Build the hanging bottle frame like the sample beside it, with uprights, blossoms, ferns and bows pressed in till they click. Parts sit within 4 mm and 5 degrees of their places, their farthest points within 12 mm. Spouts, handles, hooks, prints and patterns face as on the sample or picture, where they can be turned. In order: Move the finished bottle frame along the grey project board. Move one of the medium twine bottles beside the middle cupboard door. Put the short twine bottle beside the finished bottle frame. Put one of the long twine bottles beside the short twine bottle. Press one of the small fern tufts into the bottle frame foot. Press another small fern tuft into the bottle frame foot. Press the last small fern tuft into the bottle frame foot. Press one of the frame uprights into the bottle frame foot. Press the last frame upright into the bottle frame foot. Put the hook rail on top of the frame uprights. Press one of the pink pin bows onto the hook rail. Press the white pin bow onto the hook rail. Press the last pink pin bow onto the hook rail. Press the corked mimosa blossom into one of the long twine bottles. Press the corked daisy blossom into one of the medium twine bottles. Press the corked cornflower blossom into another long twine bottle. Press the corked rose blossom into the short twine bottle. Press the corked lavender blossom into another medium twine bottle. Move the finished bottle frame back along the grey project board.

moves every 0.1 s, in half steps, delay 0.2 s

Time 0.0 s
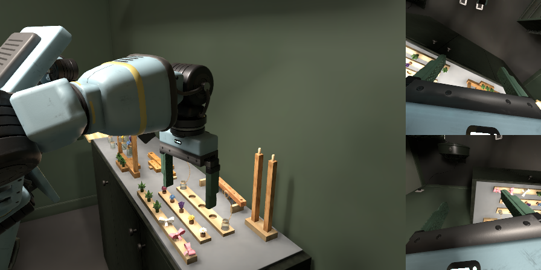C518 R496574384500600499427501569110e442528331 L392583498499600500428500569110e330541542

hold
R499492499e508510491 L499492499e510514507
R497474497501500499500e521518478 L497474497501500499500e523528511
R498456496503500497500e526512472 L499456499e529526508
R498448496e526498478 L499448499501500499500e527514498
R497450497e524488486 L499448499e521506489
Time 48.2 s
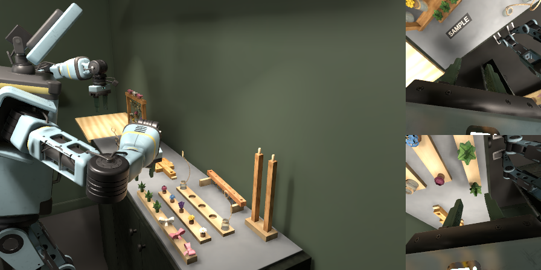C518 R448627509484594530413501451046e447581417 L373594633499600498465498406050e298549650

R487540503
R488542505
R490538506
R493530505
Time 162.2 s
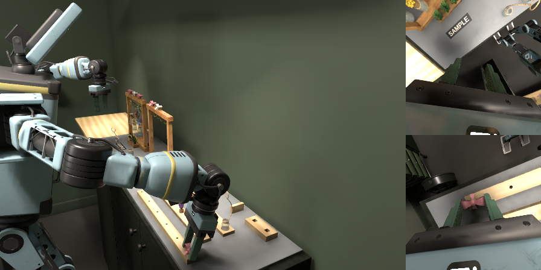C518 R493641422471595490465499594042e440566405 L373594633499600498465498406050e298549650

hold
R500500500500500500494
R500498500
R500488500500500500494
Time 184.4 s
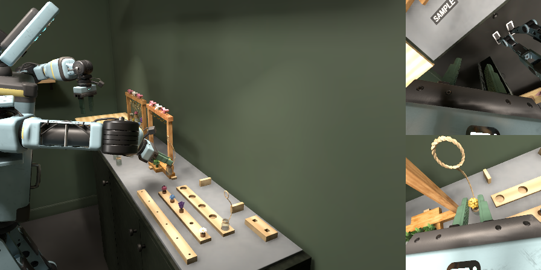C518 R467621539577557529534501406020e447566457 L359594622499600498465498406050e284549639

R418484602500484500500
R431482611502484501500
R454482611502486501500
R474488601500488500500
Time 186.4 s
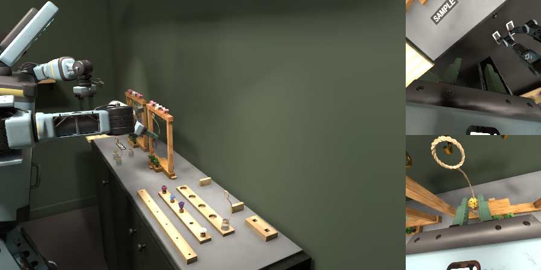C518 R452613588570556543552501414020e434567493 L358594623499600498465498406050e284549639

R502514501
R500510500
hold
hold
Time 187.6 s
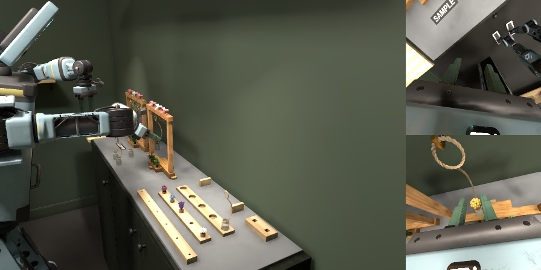C518 R453616589570556544552502415031e434568494 L359594622499600498465498406050e284549639

R461500471e506492492
R458500463500500500507
R481500444
R510502422
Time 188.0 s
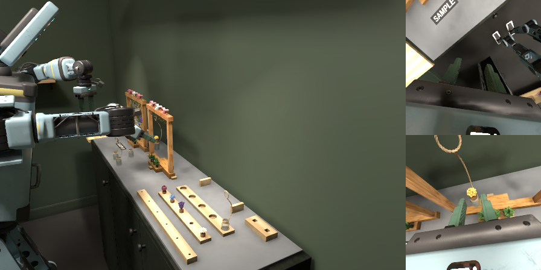C518 R445616583570556544552502415032e436567491 L358594623499600498465498406050e284549639

R534502401
R545502386498500499500
R550502382e534484383
R549502379e524484376
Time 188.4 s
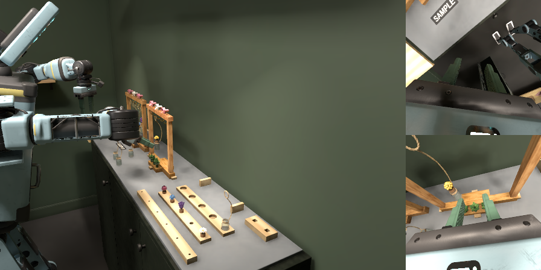C518 R450616562570556544552501415038e444566473 L359594622499600498465498406050e284549639

R549502379e513488370
R551502380498500499500
R551504380
R549504379
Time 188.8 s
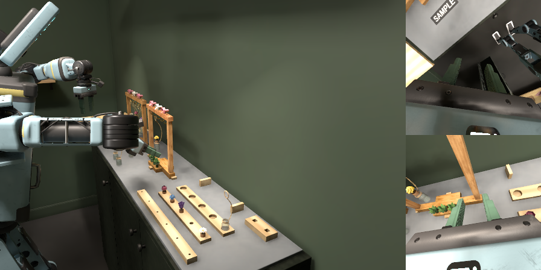C518 R460617535570557544552501415038e447563444 L359594623499600498465498406050e284549639

R549508379
R549512379498500499500
R549516379e440500378
R546520380498502499500
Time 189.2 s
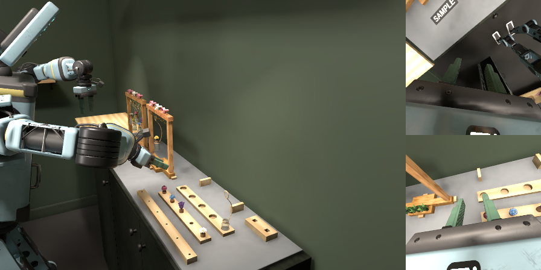C518 R470618509570557544552501415038e439563413 L359594622499600498465498406050e284549639

R548524381
R546528380498500499500
R546528380
R546528380498500499500
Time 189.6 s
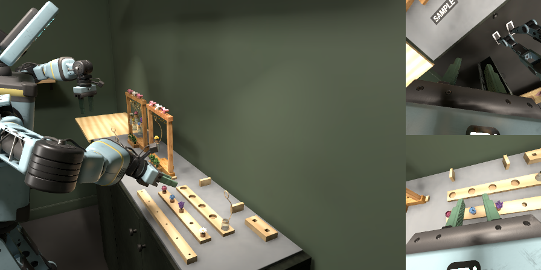C518 R480624483570557543552500415038e423565391 L359594623499600498465498406050e284549639

R546526380497500501500
R546524385
R542524394
R536522406
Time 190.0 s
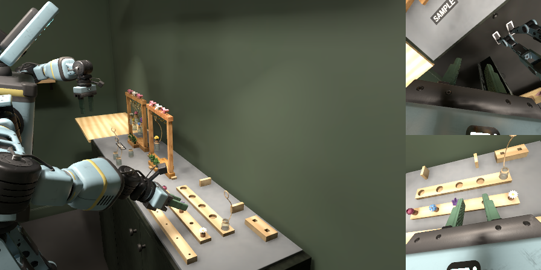C518 R489629457570557543552500415038e409566379 L358594622499600498465498406050e284549639

R528514431
R519510458
R510506480
hold
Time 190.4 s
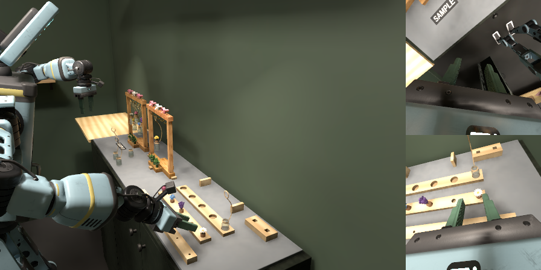C518 R495633441570557543552500415038e404566376 L358594622499600498465498406050e284549639

hold
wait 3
R499500502
hold
R499502502
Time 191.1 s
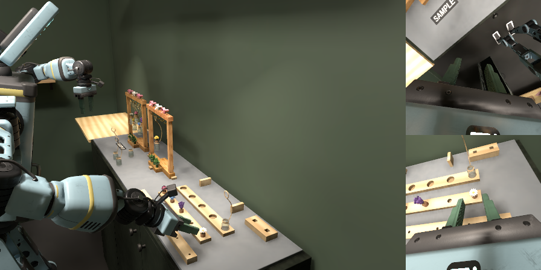C518 R496633440570557543552500415038e404566376 L359594622499600498465498406050e284549639

hold
R500500500
R502500501
R511508505
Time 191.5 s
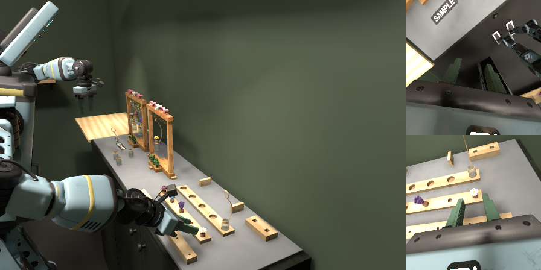C518 R496633441570557543552500415038e404566376 L359594622499600498465498406050e284549639

R523518512
R531524518500498500500
R532526521
R529524519502500501500
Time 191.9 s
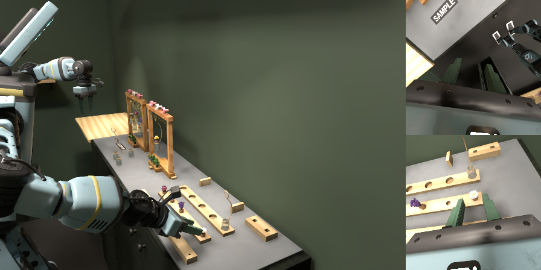C518 R500637443570557543553500415038e410567380 L358594622499600498465498406050e284549639

R521520515
R512510508
hold
hold
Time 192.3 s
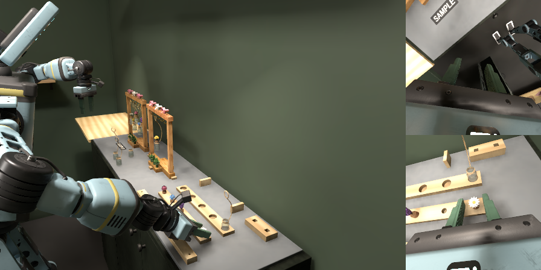C518 R505641446569557544553500415038e416568384 L359594623499600498465498406050e284549639

R498500499500500500462
hold
hold
hold
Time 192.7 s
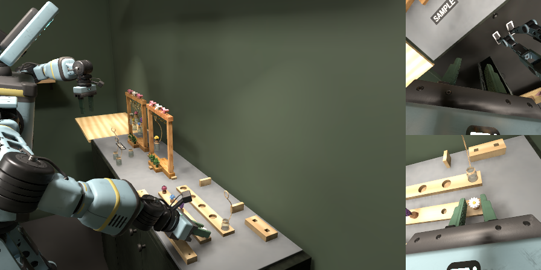C518 R505641446570557544553500415022e416568384 L359594622499600498465498406050e284549639

hold
hold
hold
hold
R501500498
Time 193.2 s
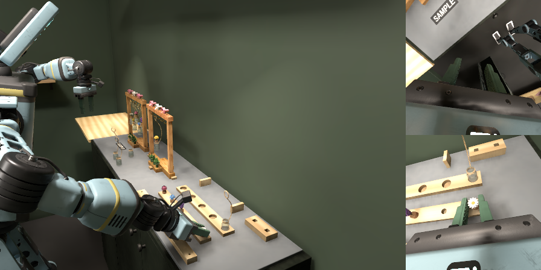C518 R505641446570557544553500415021e416568384 L358594622499600498465498406050e284549639

hold
hold
hold
R501488498
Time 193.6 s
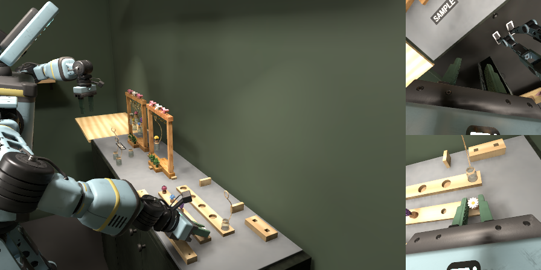C518 R505641446570557544553500415021e416568384 L358594622499600498465498406050e284549639

R501478498
R503470499498500499500
R499466502
R488464514500498500500
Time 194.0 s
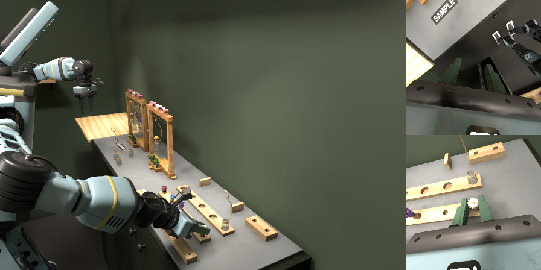C518 R505637446570557543553500415021e414567383 L359594622499600498465498406050e284549639

R473464531500496500500
R453468559500490500500
R435472581500488500500
R423476596500486500500
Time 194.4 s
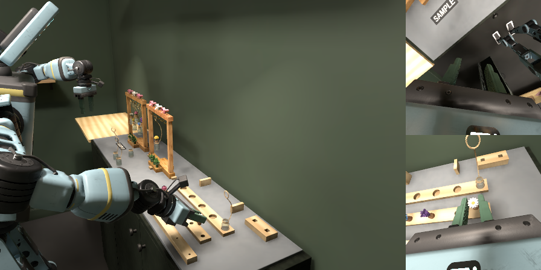C518 R499629453568557546556500417021e411566381 L359594622499600498465498406050e284549639

R419476600500484500500
R419482600500484500500
R418486602502486501500
R417492604502486501500
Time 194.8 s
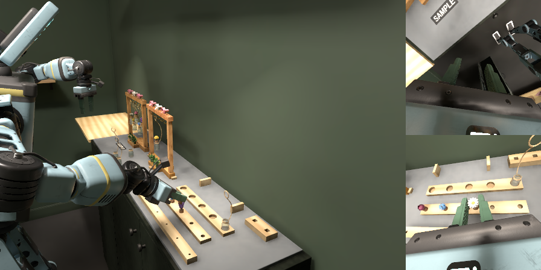C518 R482624474562557553565500424021e414566383 L358594622499600498465498406050e284549639

R415500603500484500500e556494550
R416502601500484500500e561498562
R418502602502484501500e563504571
R415506603501484503500
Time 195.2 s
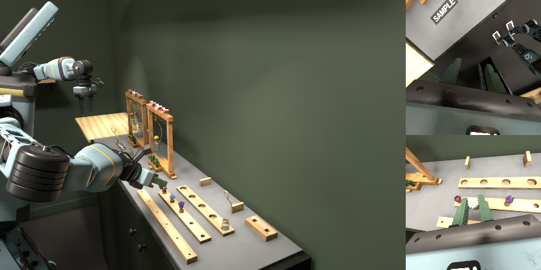C518 R464623497556557560573500431021e425565393 L359594622499600498465498406050e284549639

R415504603502484501500
R416504601502486501500
R416504601500486500500
R415504603500484500500
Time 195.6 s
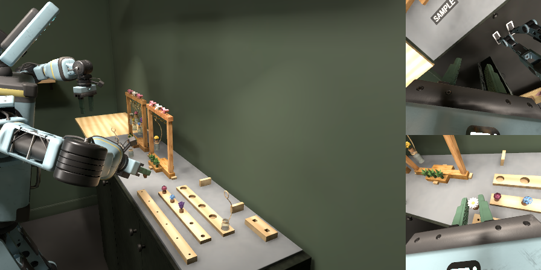C518 R446624519549557566580501440021e439569414 L359594622499600498465498406050e284549639

R415504603502484501500e531516631
R414504600502486501500
R414502600500486500500
R414504600499486502500
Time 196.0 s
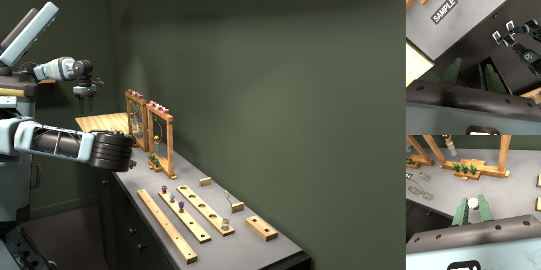C518 R428625542541557571586500450021e446573442 L359594622499600498465498406050e284549639

R416502597500486500500
R422502589500486500500
R432502578500488500500
R449500557502490501500
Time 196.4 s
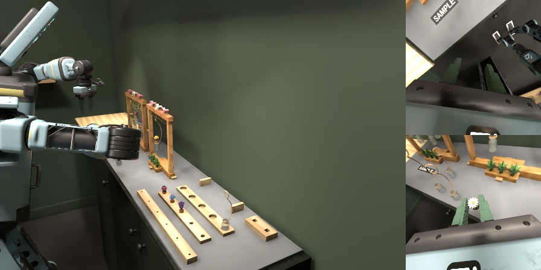C518 R410626563534558574591500459021e443577469 L359594623499600498465498406050e284549639

R467500535
R486500515500496500500
hold
R500500500
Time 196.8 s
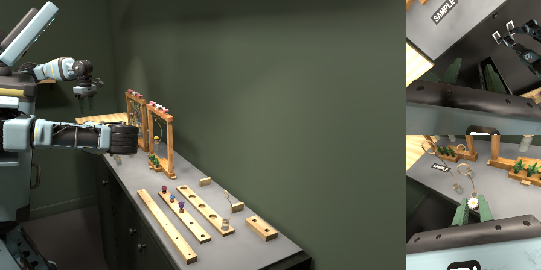C518 R403626572530557576593500464021e440578479 L358594623499600498465498406050e284549639

hold
R501502503
R505506512
R511510523
R513514536
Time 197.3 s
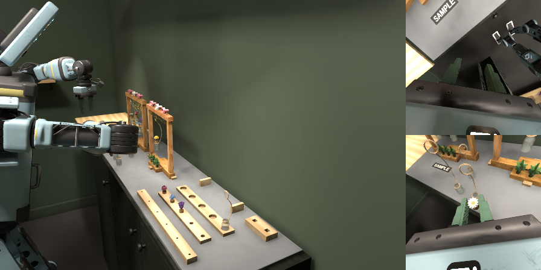C518 R403627573529557576593500464021e440578480 L358594622499600498465498406050e284549639

R513516540
R513516538502500501500
R512514530
R507512517
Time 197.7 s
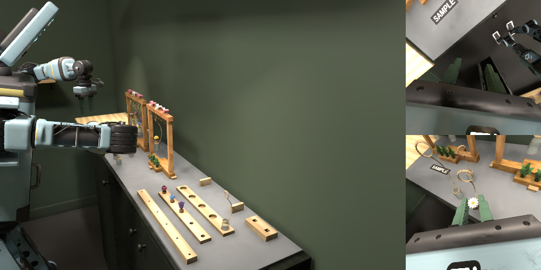C518 R406630580530557576593500464021e438580484 L358594623499600498465498406050e284549639

R502514505
R500514500
R500512500
hold
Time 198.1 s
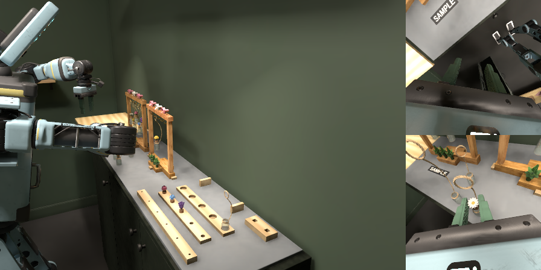C518 R407633583529557577593500464021e437582484 L359594622499600498465498406050e284549639

R500502500
hold
hold
R500506500
R500510500
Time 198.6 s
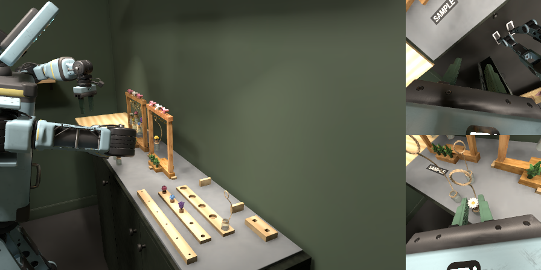C518 R407634583529557577593500464021e437582484 L359594622499600498465498406050e284549639

R500514500
R503518499
R503518499
hold
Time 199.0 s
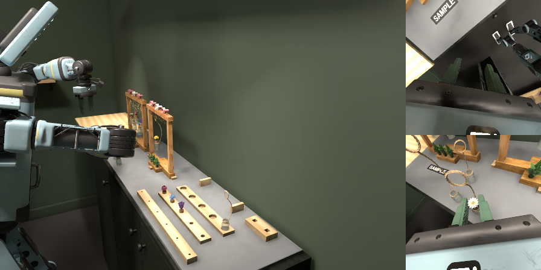C518 R407634583529556578593501464021e436583484 L358594622499600498465498406050e284549639

hold
hold
R503498499
R506478501496502500500
R523454507497510501500
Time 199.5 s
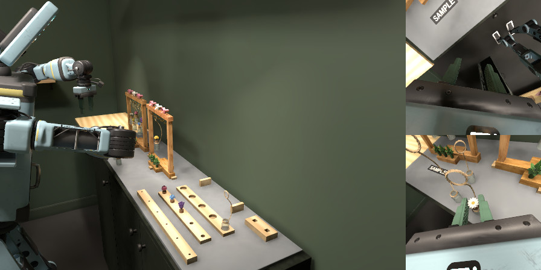C518 R407634583529556577593501464021e437583484 L358594622499600498465498406050e284549639

R544442515500520500500
R573440523498534499500
R599440529498546499500
R604442529500548500500
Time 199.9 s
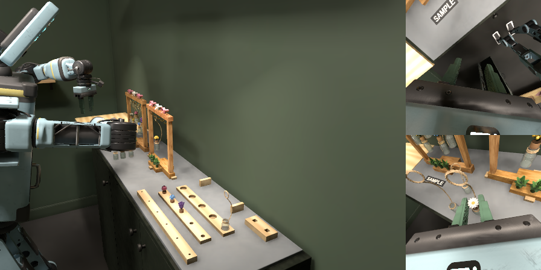C518 R417623586541557571587500450021e437576487 L358594622499600498465498406050e284549639

R590450525500542500500e483468534
R565462517500532500500
R541474512500520500500
R518492504500510500500
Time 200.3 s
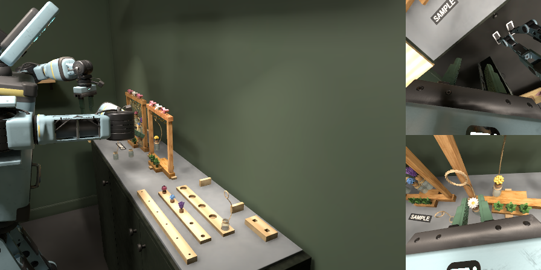C518 R436611592561557555567500426021e434569493 L359594623499600498465498406050e284549639

hold
R500500500
hold
R502500501
R509494509504500502500
R517488515507502504500
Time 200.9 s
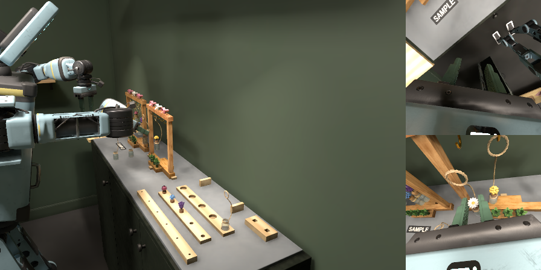C518 R439610593563557553564500423021e433569495 L359594622499600498465498406050e284549639

R522488518508502506500
R524490519508500506500
R525494517
R522498513
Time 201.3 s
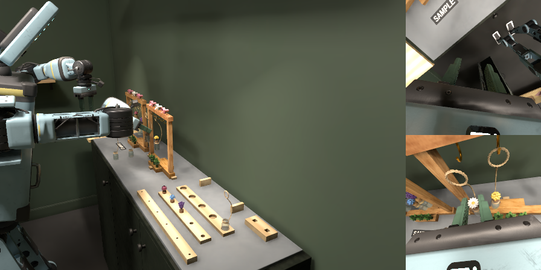C518 R442608596562556555563506423021e433569495 L358594623499600498465498406050e284549639

R517506511
R510512507
R505514503
R502512501
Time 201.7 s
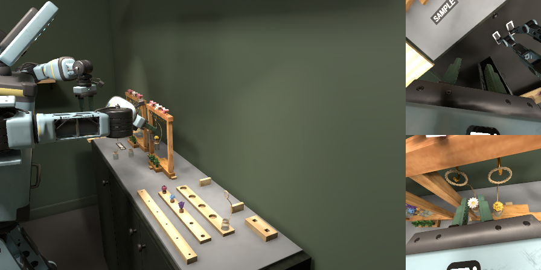C518 R447608599561556556563507423021e433570495 L358594623499600498465498406050e284549639

R500508500
hold
hold
hold
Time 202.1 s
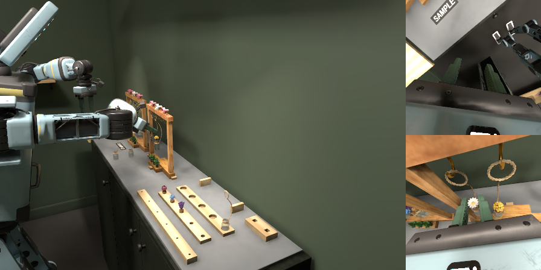C518 R447610599561556556563507423021e432571495 L358594622499600498465498406050e284549639

R502500501500500500510
R502500501500500500508
R499500497
R487500489
R475500479
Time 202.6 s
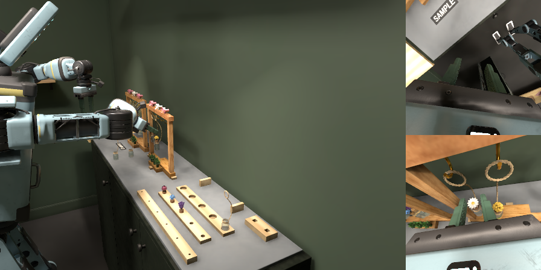C518 R447610599561556556563507423029e433571495 L359594622499600498465498406050e284549639

R465500467
R464500455500500500509
R484508438
R505516422498500499500
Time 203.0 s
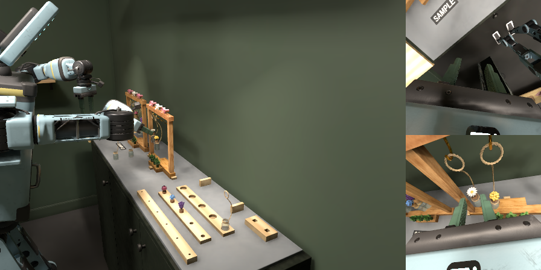C518 R440610592561556556564507423034e435571491 L358594623499600498465498406050e284549639

R526522403497498496500
R536524388e540500393
R541526382498498499500e535500381
R541528382496496498500e526502377
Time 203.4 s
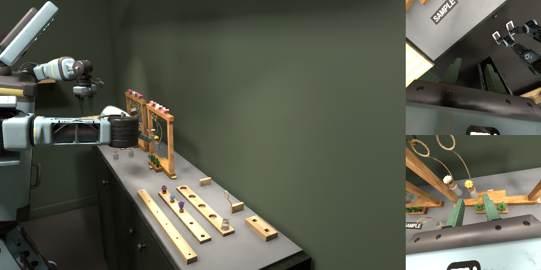C518 R444615571561556556564506424038e443572473 L359594623499600498465498406050e284549639

R540530379e514502373
R539528381496498498500
R539526381
R540530379496498498500
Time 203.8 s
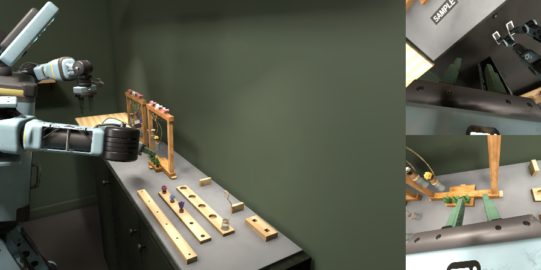C518 R452620544561556556566504425038e446572445 L359594622499600498465498406050e283549639

R542528380497496496500
R542528380
R540528379496498498500
R538528383496498498500
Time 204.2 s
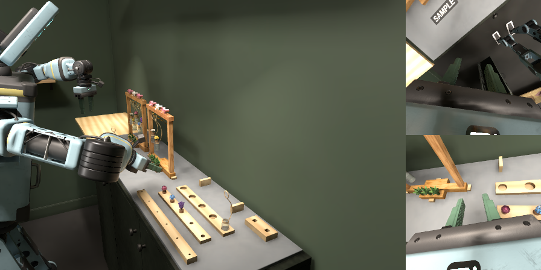C518 R460627518560556557568502426038e439572416 L359594622499600498465498406050e284549639

R535526390496498498500
R532522404
R524516429498498499500
R516512454
